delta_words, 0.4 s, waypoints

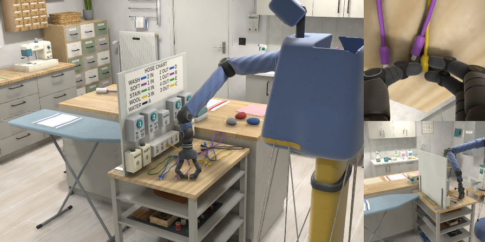R 13 1130 2330, 3 99 -14, 100 -2 5, 6, tips 0 -15 158, 15 15 159, -15 11 160. Base. Camera 1134, -1 32 95, 100 2 0

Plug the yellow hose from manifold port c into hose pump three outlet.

R left 2 up 2 near 55 close 6t500506497i500493497m500495498 B500500500
